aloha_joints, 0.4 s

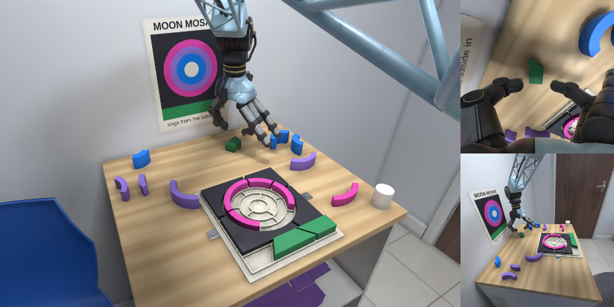R joints -22 66 -43 76 48 56 109, 873 -27 62, 1 0 -100, -76 -65 0, 48, tips 0 -37 158, 30 125 157, 0 34 160, -30 123 159. Torso joints 530. Base. Camera 161 209 470, 80 -25 -55, -30 -95 -1
[-0.382, 1.149, -0.749, 1.319, 0.836, 0.983, 1.904, 0.32, 0.000, -0.037, 0.158, 0.030, 0.125, 0.157, 0.000, 0.034, 0.160, -0.030, 0.123, 0.159, 0.530, 0.000, 0.000, 0.000]

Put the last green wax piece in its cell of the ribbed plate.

[-0.379, 1.159, -0.742, 1.317, 0.841, 0.975, 1.903, 0.26, 0.000, -0.032, 0.158, 0.030, 0.125, 0.157, 0.000, 0.029, 0.160, -0.030, 0.125, 0.157, 0.530, 0.000, 0.000, 0.000]
